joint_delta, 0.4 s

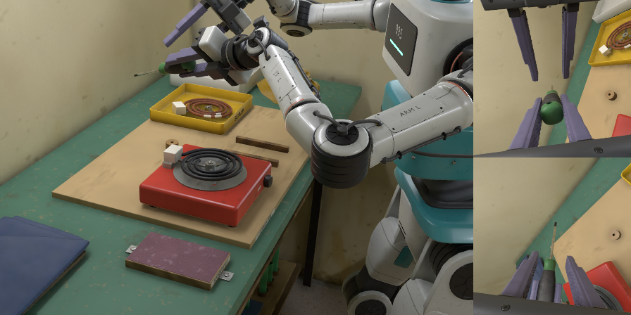R joints 71 36 -48 111 -130 88 129, 597 -127 286, 71 23 -66, -62 -23 -75, 50. L joints 74 29 -70 107 41 -48 171, 591 -62 273, 67 -64 -38, -65 -26 -71, 32. Torso joints 381. Base. Camera 510 1202 714, -4 -89 -46, -100 2 4

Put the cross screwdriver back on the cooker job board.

R496486489470486483487500 L500500499499499503499468
